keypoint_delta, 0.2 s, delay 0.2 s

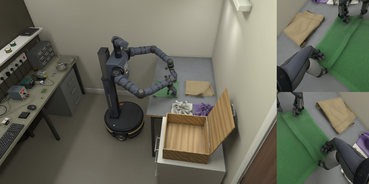R 241 1487 1605, -31 95 6, 93 29 24, 34, tips 15 23 124, 21 71 125, 4 72 125, -12 73 122, -27 74 110. L 275 1487 1832, -32 95 6, -78 -30 56, 33, tips 15 -23 125, 21 -71 126, 3 -72 126, -13 -72 121, -28 -73 109. Base. Camera 1517, -4 67 74, 100 7 0

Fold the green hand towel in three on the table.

R450474508518512496530503496t500497500i500503500m500502500r499502500l500502500 L451474508519512499531504493t500503500i500497500m501497500r500497500l500498500 B500500500
